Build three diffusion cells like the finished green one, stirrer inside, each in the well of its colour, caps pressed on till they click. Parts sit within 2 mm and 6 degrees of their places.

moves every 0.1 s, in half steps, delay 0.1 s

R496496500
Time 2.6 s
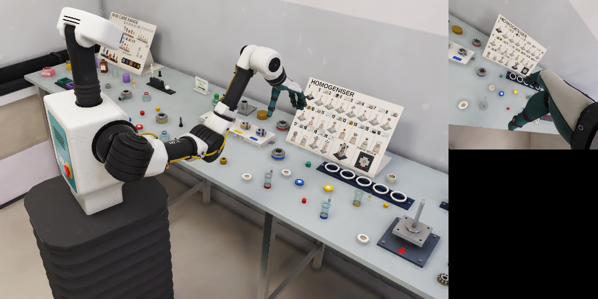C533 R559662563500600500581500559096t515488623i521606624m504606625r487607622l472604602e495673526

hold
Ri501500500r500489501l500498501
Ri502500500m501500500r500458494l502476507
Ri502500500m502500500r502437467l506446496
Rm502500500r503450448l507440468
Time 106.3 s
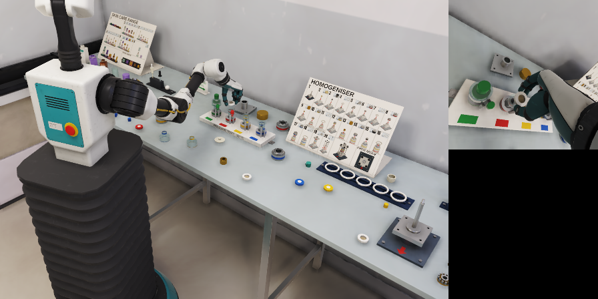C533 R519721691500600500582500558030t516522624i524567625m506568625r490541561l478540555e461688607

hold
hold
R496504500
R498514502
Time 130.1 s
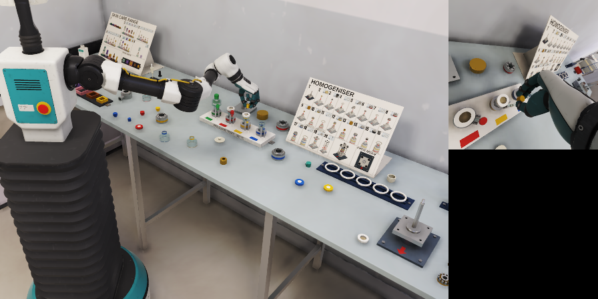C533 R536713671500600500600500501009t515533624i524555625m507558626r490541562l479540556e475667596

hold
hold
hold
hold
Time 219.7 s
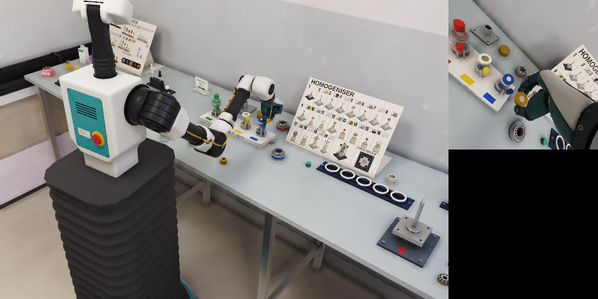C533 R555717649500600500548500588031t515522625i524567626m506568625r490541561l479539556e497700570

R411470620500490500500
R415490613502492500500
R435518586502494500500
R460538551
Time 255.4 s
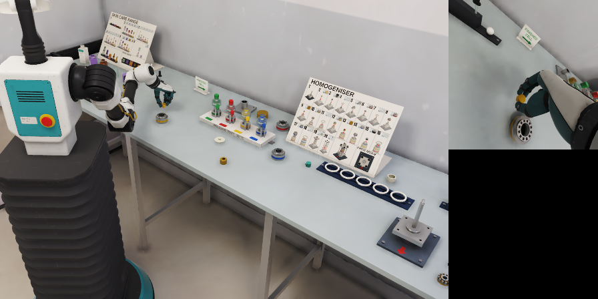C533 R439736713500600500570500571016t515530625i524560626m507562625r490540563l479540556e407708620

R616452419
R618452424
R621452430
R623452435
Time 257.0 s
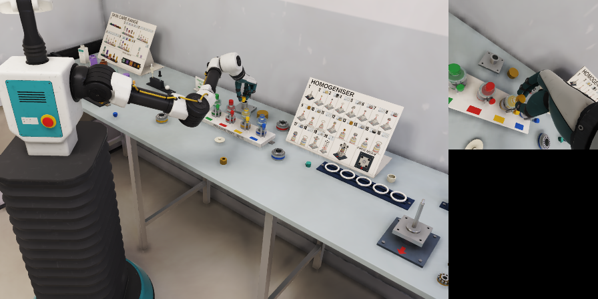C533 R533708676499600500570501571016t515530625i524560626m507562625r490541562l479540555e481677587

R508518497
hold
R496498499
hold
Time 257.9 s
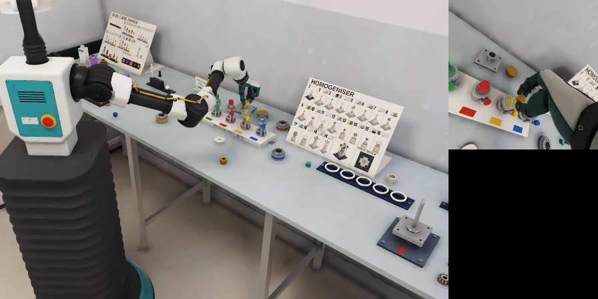C533 R536712676500600500570500571016t515530625i524560626m507562625r490541562l479540555e480678588

R497522501
R497524501
R496524499
R496520499
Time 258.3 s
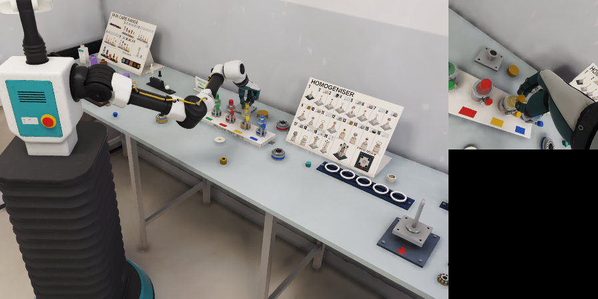C533 R536716677500600500570500571016t515530625i524560626m507562625r490541562l479540555e478680589

R497510497
hold
hold
hold
Rt502508498i499497499m500496499
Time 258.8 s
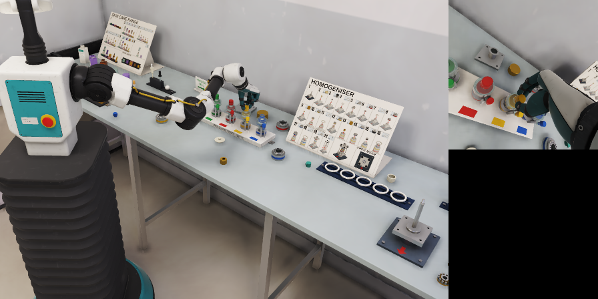C533 R536718676500600500570500571016t515530625i524560626m507562625r490541562l479540555e478682589

Rt502513496i499495498m499494498r500500499
R496500499t502519494i498492497m499490496r499500498l500500498
R496504499t502519494i499491497r499500497
R496510499t502517495l500501498
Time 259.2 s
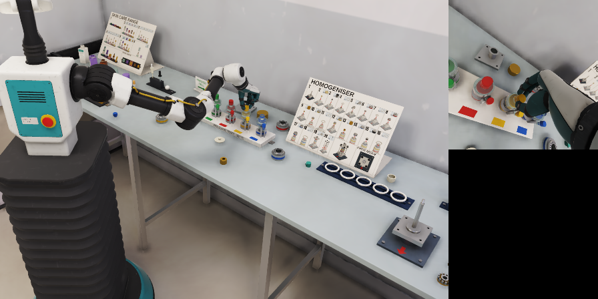C533 R536719676500600500570500571014t516531624i523560625m506561625r490541560l479540554e478682589

R498514499t502519494m500490496r500501497l500501498
R498516499t502522493i498490497m500489496
R498518499t502524491i497489496m499489495r500501498l500501498
R497518497r500501498
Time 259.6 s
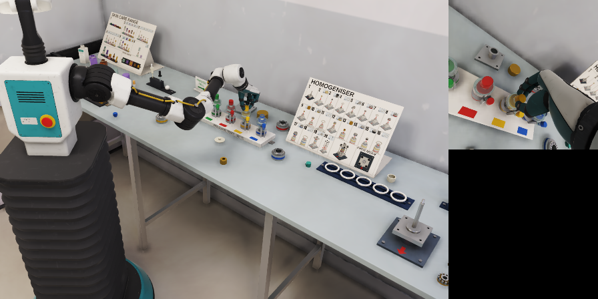C533 R536719677500600501570499571014t516531624i524559625m507560625r490542557l478541552e477682590

R497516497
R497510497
R498504499
R496496499
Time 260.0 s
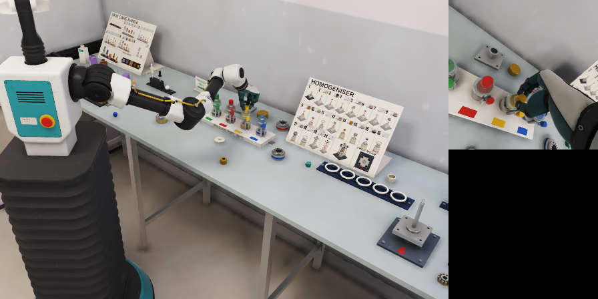C533 R536719676500600501570499571013t516532624i523559625m505560625r490543556l478542551e477682590

R496490499
R496486499
R496482499t501520493i499491497m500490496
Rt500517495i499493498m501492497r500501500
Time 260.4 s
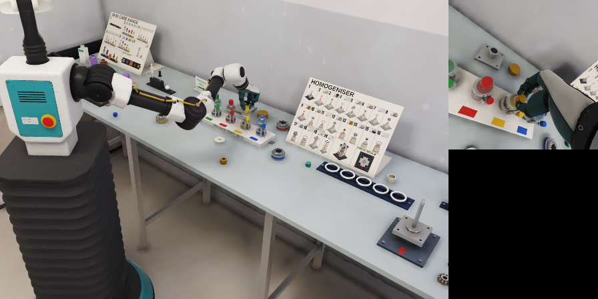C533 R536718677499600500570500571013t516532624i523559625m505561625r490543556l478542551e478681590

hold
R497494497
Ri499492497
hold
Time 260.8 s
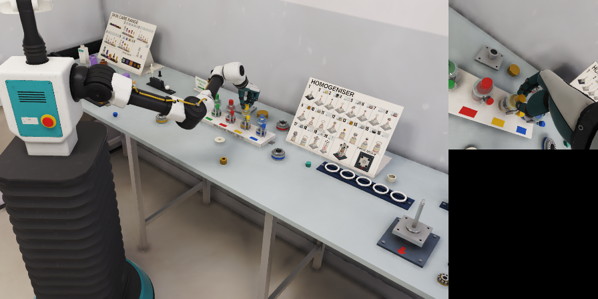C533 R536717676500600500570500571014t515531625i523559626m507561626r490543556l478542551e478681589

hold
R494496500500504500500
R491498501500506500500
R491502501
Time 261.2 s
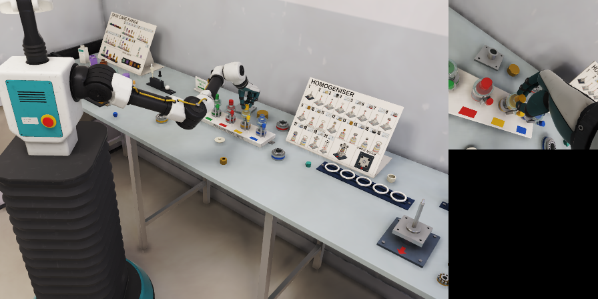C533 R535717677499600500572500570014t514531625i524559625m507561626r490543556l478542551e478682590

R494506498
R497508497
R497506497t503518494i498493498
hold
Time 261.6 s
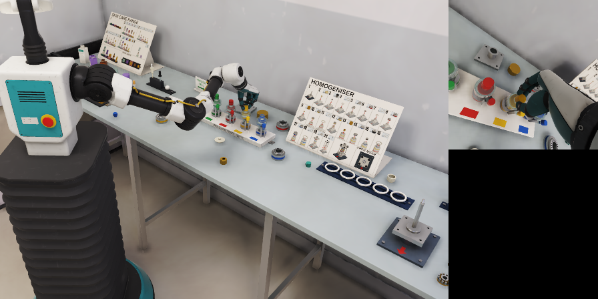C533 R535719677500600500572500569014t514531625i524559625m507561625r490543556l478542551e477682590

Rt503520493i498492497m499490495
Rt503522492i498490496m499488495
Rt504524491i498489496m499487494
hold
Rt502512497i499495499m499494498
Rt500499500i500499500m500499500
R496498499t500498500i500502500m500502500
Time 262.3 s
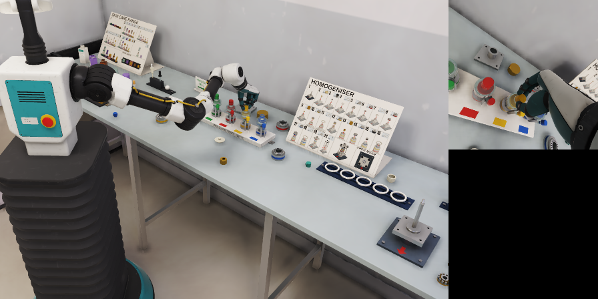C533 R535719677500600500572500569015t515531625i524559626m506562625r490543556l478542551e477682590

Rt500496500i500504500m501504500
R494486500t500492500i500511500m500509500r500499502l500499501
R492462499500498500500i500510500m500509500r500498505l501498505
R471446497501492498500t501496500i500506500m500505500r500499504l500499503
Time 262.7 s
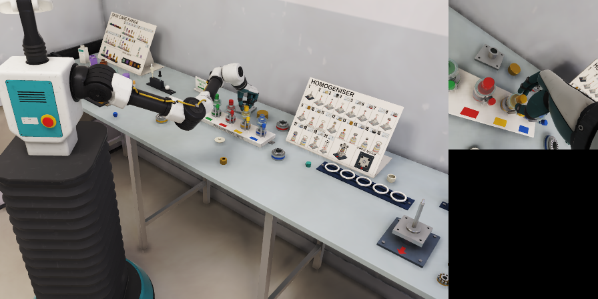C533 R535718677499600500572500569028t514525625i524567626m507568625r490543557l478541552e477682590

R431450494501484498500t501500500m500501500r500498506l501499505
R391470493500474500500r500499505l501499504
R367492492500466500500r500499504
R360510496499460502500r500500502l500500502
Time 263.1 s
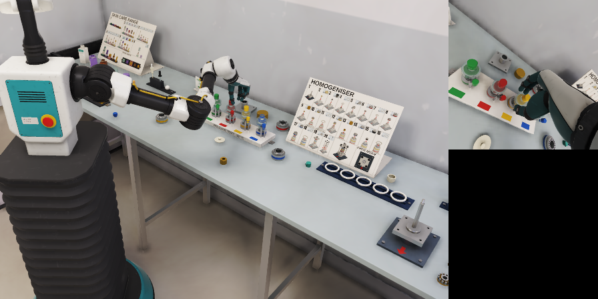C533 R522711676501600500564499577033t515523625i524570626m507571625r490540564l479539558e482676581

R358518500499456502500
R363518504499454502500r500500501l500500501
R367518505499452502500
R368518508499450502500
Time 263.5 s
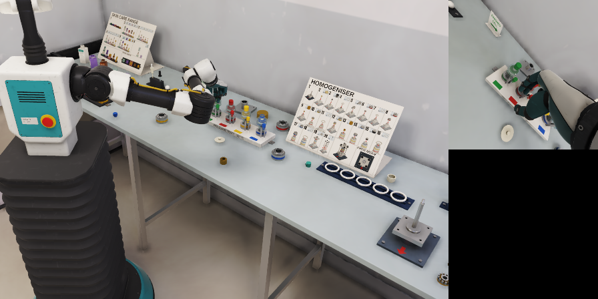C533 R496714676501600500540500592033t515523625i524570626m507571625r490540566l478539559e487666572

R371516511501450503500
R371516515501448503500
R375516517499448502500
R374516519500446500500
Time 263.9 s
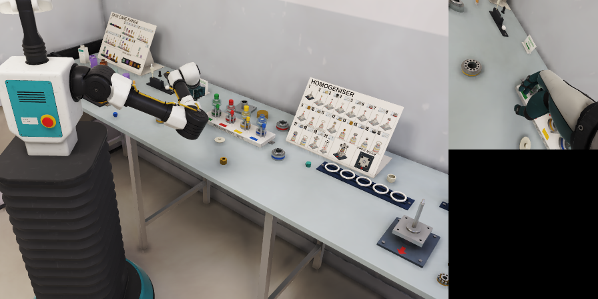C533 R472718678500600500508500600033t515523625i524570626m507571625r490540566l479539559e481682574

R376516520500446500500
R377516522500446500500
R376516524500446500500
R377516527500448500500
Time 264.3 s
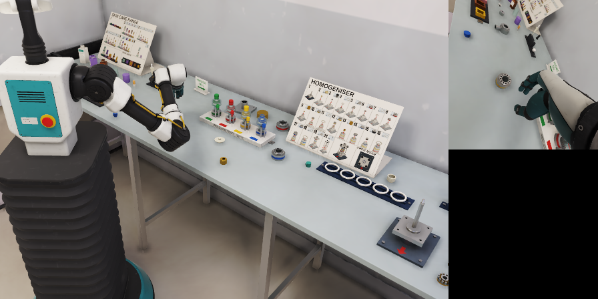C533 R449722682500600500473500596033t515523625i524570626m507571625r490540566l479539559e463703585

R377518528500448500500
R376516530500448500500
R375516532500448500500
R376516537500452500500
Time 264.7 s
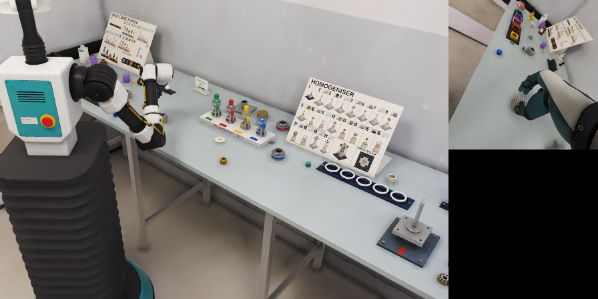C533 R426725688500600500442500582033t515523625i524570626m507571625r490540566l479539559e439714599

R373518538500452500500
R372516541500456500500
R371516543500458500500
R375518545500464500500
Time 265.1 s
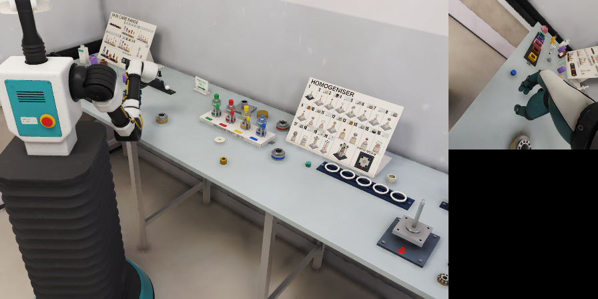C533 R402729696500600500420500560033t515523625i524570626m507571625r490540566l479539559e415713611

R383522544503468499500
R404524537503476499500
R429526526502486501500
R460522514500494500500
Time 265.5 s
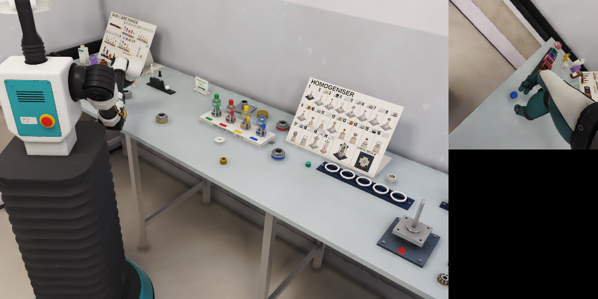C533 R380735705500600500410500543033t515523625i524570626m507571625r490540566l479539559e395705621

R481512505
hold
R498498499502500501500
R499498497
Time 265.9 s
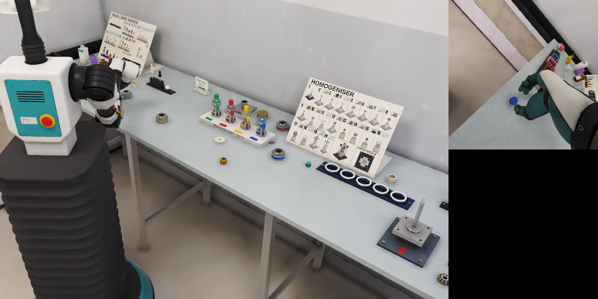C533 R378737706500600500409500542033t515523625i524570626m507571625r490540566l479539559e394705622

hold
hold
R498508499
R498520499
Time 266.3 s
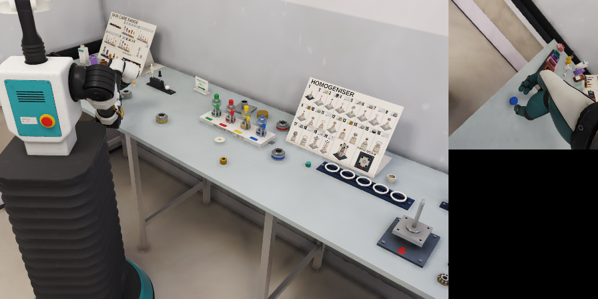C533 R378737706500600500409500542033t515523625i524570626m507571625r490540566l479539559e394705622

R499534497
R499538497
R499536497
R499526497
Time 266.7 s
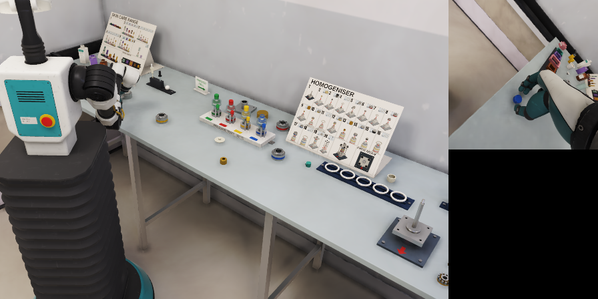C533 R378744706500600500409500542033t515523625i524570626m507571625r490540566l479539559e395706621

R499512497
hold
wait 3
R498498499
hold
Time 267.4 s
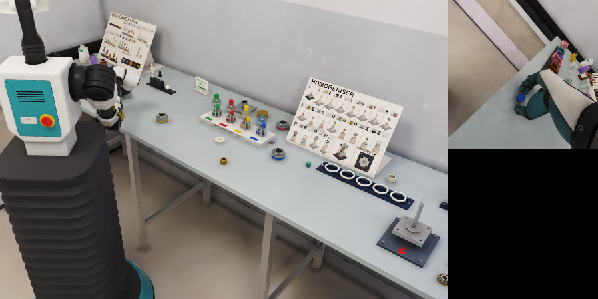C533 R378746705500600500409500542033t515523625i524570626m507571625r490540566l479539559e395706620

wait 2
Rt500506500i500494500m500495500
hold
Rt500506500i500494500m500495500
Rt500505500i500494500m500495500
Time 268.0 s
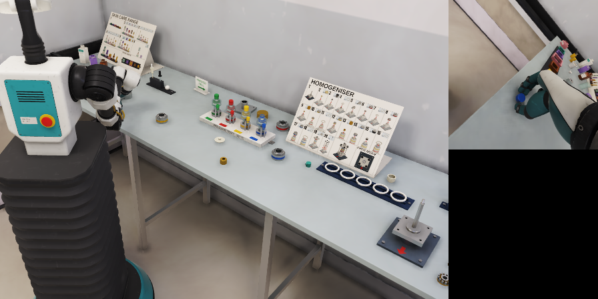C533 R378746706500600500409500542023t515528625i524565626m507567625r490540566l479539559e395706620

Rt500505500i500494500m500495500
Rt500500499i500498500m500495500
Rt500500499m500494499
Rt500506499i499496499m500499499
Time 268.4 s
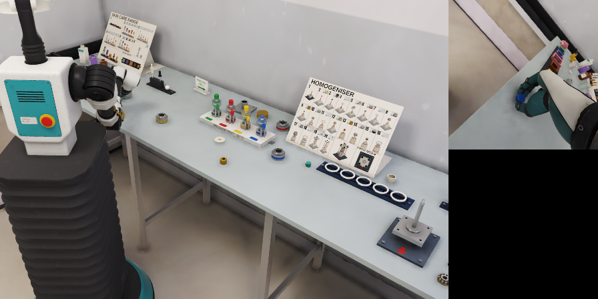C533 R378746706500600500409500542017t515530625i524562626m507562626r490540566l479539559e395706620

Rt500508499i500495499r500500498l500500498
Rr500500497
R505486498500502500500t501506499l501500497
R513466499500504500500m499498500r500501498
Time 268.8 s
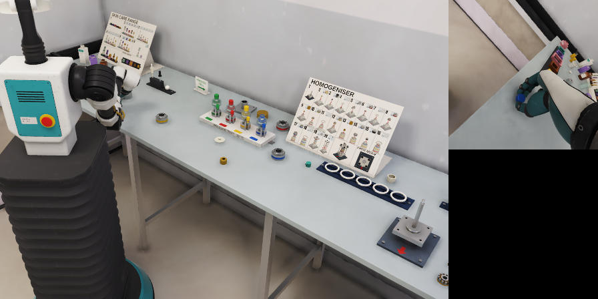C533 R378746706500600500409500542016t514531625i525561626m507562625r490540564l478539558e395706620

R542450497500510500500
R577446496500518500500
R611454492500528500500
R629458489500534500500
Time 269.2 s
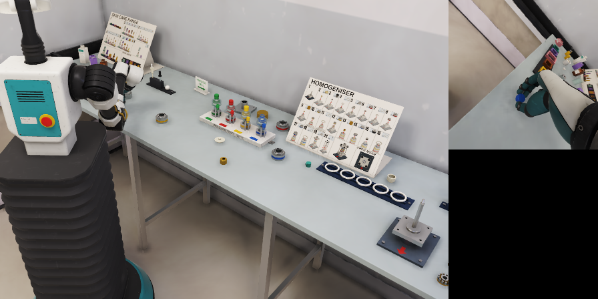C533 R386739705500600500412500547016t515531625i525561626m506562626r490541562l479539556e399707620

R634462487500538500500
R631464485500540500500
R629464485500544500500
R628464482498546499500
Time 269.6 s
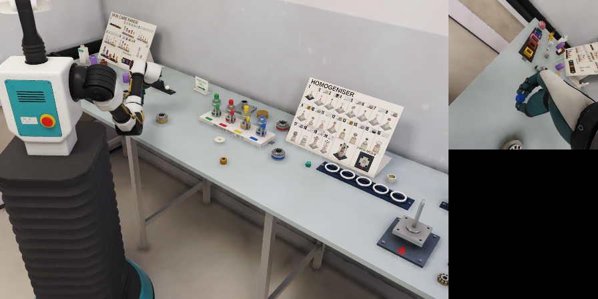C533 R414732703499600500428499569016t515531625i525561626m506562626r490541562l479539556e422710614

R626464481498548499500
R624464480501550498500
R621466477501550498500
R622466475500552500500
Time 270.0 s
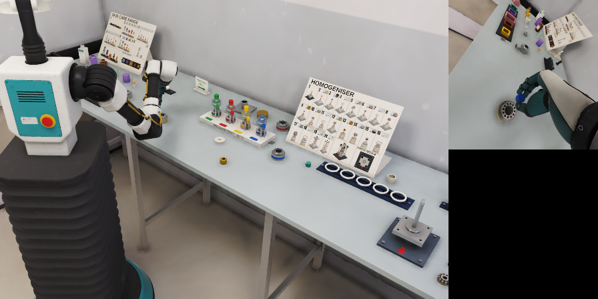C533 R438726700500600500453500588016t515531625i525561626m506562626r490541562l479539556e441708607

R620466475500552500500
R619468472500552500500
R617466471501554498500
R616468469500554500500
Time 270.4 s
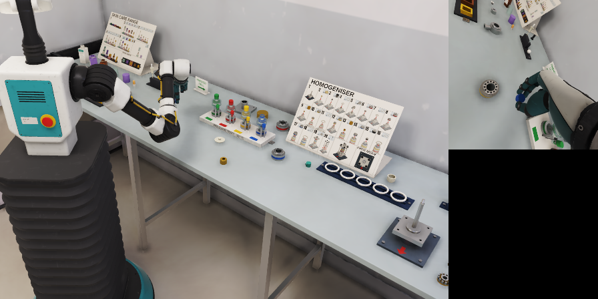C533 R458721696500600500481500598016t515531625i525561626m506562626r490541562l479539556e454704600

R616466469500554500500
R617466467500554500500
R615466464499552497500
R616466462499552497500
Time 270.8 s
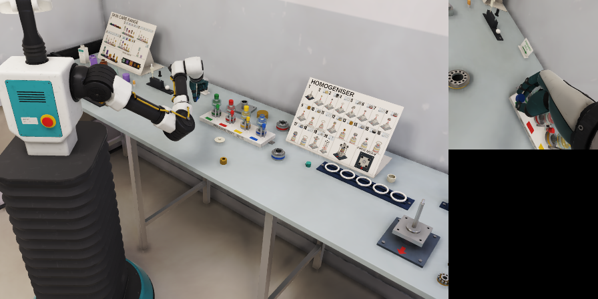C533 R480715690499600500517500599016t515531625i525561626m506562626r490541562l479539556e468694591

R617464460500552500500
R616466458500552500500
R617466456500550500500
R617466454499548497500
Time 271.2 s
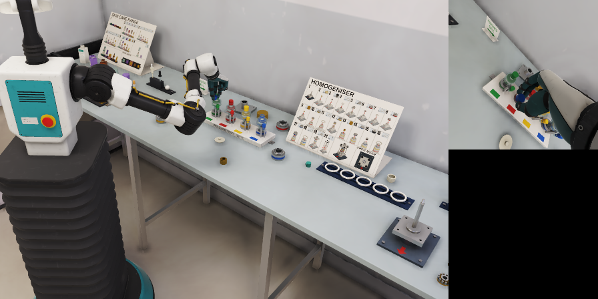C533 R503709683499600500549500587016t515531625i525561626m506562626r490541562l479539556e479682584

R621464451501548498500
R619464450501546498500
R620466447500542500500
R622470443498540499500
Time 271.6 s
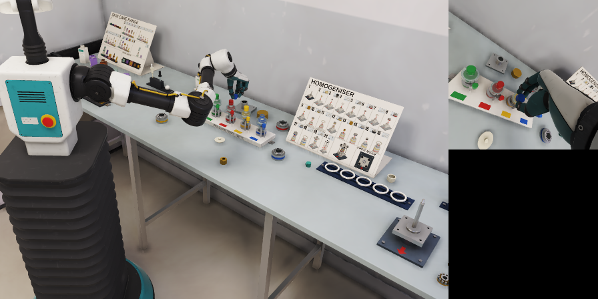C533 R526703674500600501573500568016t515531625i525561626m506562626r490541562l479539556e485671580

R615492443498536499500
R597526450499532497500
R566554464501522498500
R534562479501514498500
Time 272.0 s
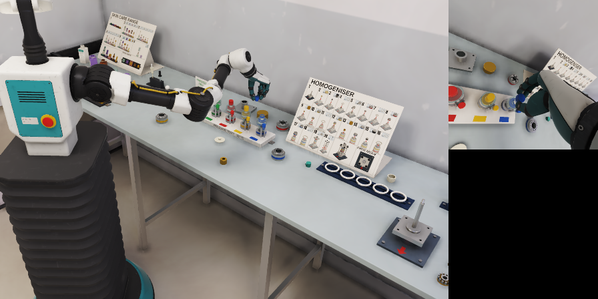C533 R548702664499600500587501548016t515531625i525561626m506562626r490541562l479539556e485669583

R510548491
R499524497
hold
hold
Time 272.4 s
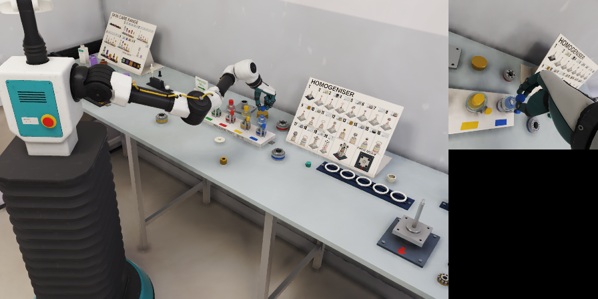C533 R553712662499600500590500543016t515531625i525561626m506562626r490541562l479539556e483674585

hold
hold
R496496499500502500500
R496500499
R495508496
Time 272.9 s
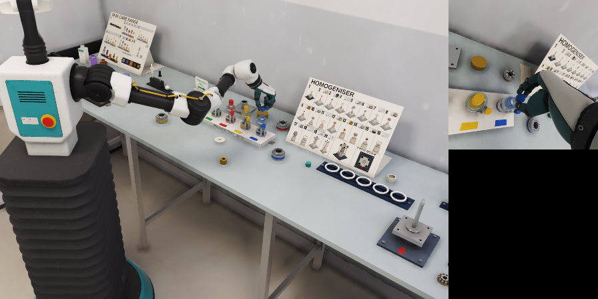C533 R553712662500600500591500542016t515531625i525561626m506562626r490541562l479539556e482674586

R495518496
R495526496
R496526499
R497522497
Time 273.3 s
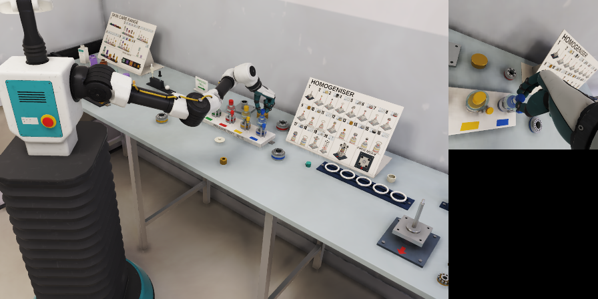C533 R553716662500600500591500542016t515531625i525561626m506562626r490541562l479539556e482676586

R497512497
hold
hold
Rt503508498i498494498m501498499
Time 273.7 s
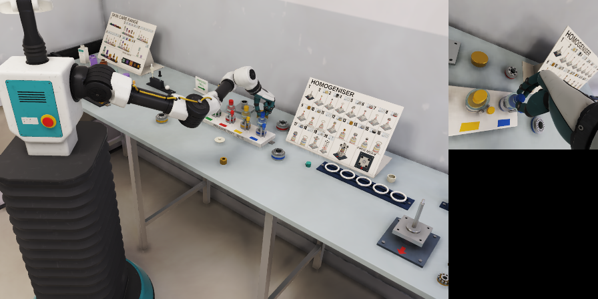C533 R553718661500600500591500542016t515531625i525561626m506561626r490541562l479539556e481677586

R496500499t503515496i498491497m500495498r500500499l500501499
R496502499t504522492i497487495m500491496r500500497l500501498
R496506499t504525491i497486495m499490496
R497510497r500500497l500501498
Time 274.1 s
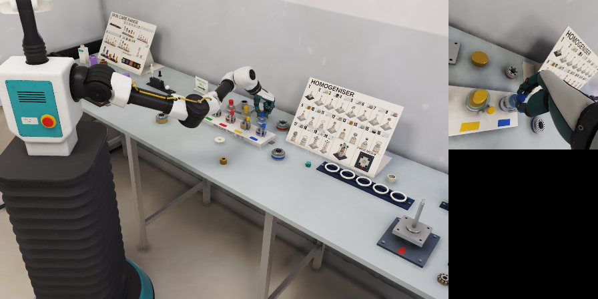C533 R553719661500600501591500542013t515532625i524560626m506560625r490541560l479540554e481677586

R497514497r500501497l500501498
R497518497m500492496l500501498
R496520499
Rt503523491r499501498l500501499
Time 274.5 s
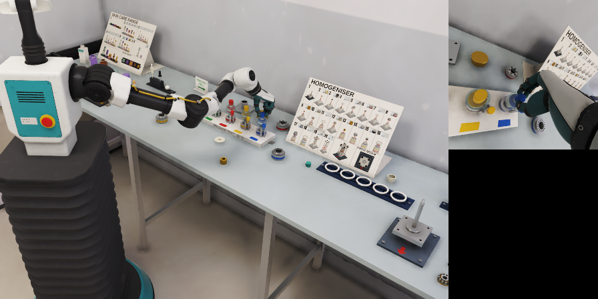C533 R553719661501600501591499542013t515532625i524560626m506560625r490542557l478541552e480678586

hold
R498510499
R496504499
R496498499497500501500
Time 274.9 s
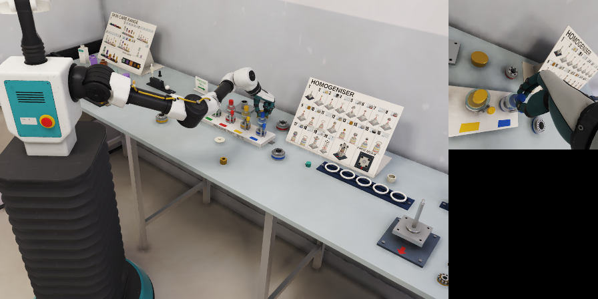C533 R553719661500600501591499542013t515532624i524560626m506560624r490543556l478542551e480678587

R496492499
R496486499
R496484499
R495484496
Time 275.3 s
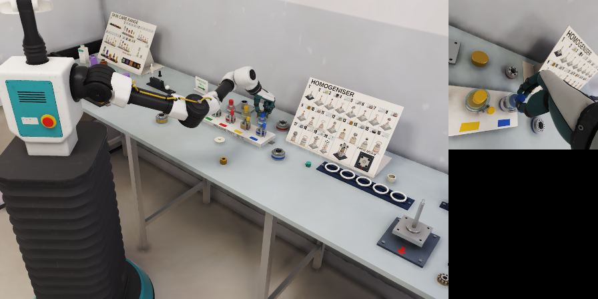C533 R553719662500600500591500542013t515532624i524561626m506560625r490543556l478542551e481677587

R495488496
hold
hold
hold
hold
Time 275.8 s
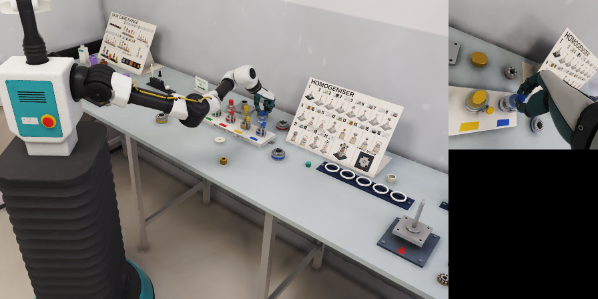C533 R553717661500600500591500542013t515532624i524561626m506560625r490543556l478542551e481677586

hold
R494494498i497485494m500492497
hold
R495494496
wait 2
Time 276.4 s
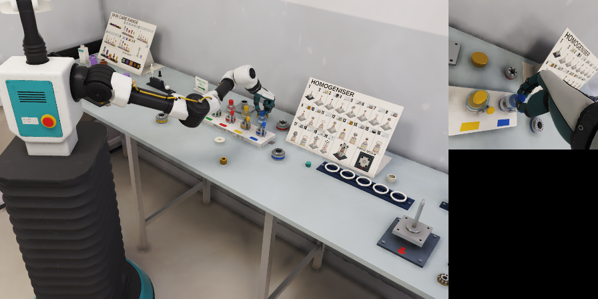C533 R553717662500600500591500542014t515532624i523561626m506560625r490543556l478542551e481677586

hold
R492496499500502500500
R491498501500504500500
R491502501500504500500
R494506498
